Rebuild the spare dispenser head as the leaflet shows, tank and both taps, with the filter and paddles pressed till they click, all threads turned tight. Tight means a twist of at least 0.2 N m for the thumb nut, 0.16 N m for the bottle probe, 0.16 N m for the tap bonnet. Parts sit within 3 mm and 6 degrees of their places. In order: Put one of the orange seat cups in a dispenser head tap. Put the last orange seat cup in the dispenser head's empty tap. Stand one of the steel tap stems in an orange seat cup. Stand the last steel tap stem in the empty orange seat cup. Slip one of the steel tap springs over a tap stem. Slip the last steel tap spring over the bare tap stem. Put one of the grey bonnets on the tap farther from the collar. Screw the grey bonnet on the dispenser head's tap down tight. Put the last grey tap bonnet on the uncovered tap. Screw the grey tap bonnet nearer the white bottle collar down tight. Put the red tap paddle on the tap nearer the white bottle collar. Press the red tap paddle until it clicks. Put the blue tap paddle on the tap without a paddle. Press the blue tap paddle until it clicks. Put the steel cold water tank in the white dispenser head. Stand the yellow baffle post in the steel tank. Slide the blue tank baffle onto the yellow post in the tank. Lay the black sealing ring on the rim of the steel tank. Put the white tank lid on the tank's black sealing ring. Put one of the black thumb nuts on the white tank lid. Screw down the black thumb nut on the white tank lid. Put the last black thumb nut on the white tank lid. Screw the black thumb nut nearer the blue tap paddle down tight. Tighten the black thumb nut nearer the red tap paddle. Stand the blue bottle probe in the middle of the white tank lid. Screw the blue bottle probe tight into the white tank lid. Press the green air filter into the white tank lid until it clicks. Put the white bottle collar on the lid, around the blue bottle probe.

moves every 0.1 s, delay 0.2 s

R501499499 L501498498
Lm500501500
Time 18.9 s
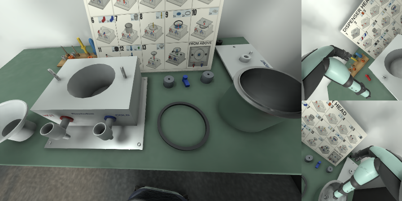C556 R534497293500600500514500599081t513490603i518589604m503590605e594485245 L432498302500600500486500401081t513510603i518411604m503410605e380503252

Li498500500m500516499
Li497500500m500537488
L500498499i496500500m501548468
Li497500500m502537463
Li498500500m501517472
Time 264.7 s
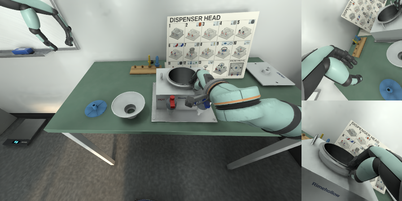C548 R533567331483583553516450585000t503537602i518539604m505544605e606562265 L435525329500600500445500416026t512480604i521442606m505441606e379521267

R500498499500500499500t513515495i498493497m499488493
Rt503503500i500499500m500498499
Rt500499500i500501500m500501500
R501497498t501498500i501500500m500502500
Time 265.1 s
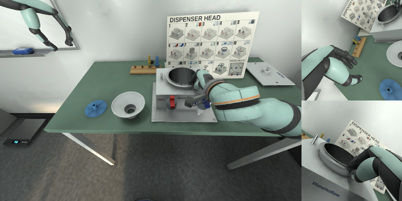C548 R533568331484584552516450585000t503536602i518541605m506544606e606562265 L435525329500600500445500416026t512480604i521442606m505441606e379521267

Rt502498500i500501499m500502499
Rt502498500i500501499m500502499
Rt505492501i501510499m500508499
Rt509483502i501518499m500514499
Rt510477502i501522498m499518499
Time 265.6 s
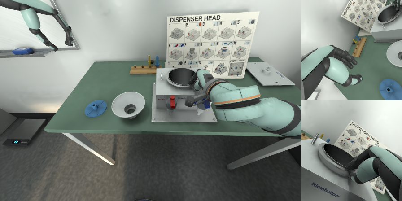C548 R534567331484584552516450585000t502534601i519542605m506548605e606562265 L435525329500600500445500416026t512480604i521442606m505441606e379521267

Rt511476502i500515500m499512500
Rt510478501i500506500m500503500
Rt509479501i500500501
Rt507480501
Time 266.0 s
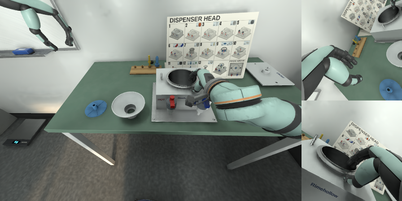C548 R534566331484583553516449585029t512522602i520562605m505565605e606562266 L435525330500600500445500416026t512480604i521442606m505441606e379522267

R499502500t505481502m500498501
hold
R499501499t501483501
R498501499t498483501
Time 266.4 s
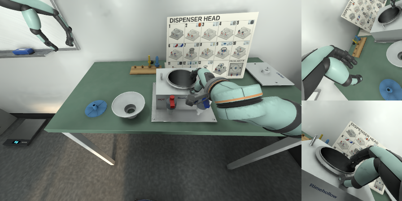C548 R534566331484583553516450585033t519516603i520562605m505562605e606561266 L435525330500600500445500416026t512480604i521442606m505441606e379522268

R499500499t496484501
R499500499
R499499499t494485500
R500499499t494486500
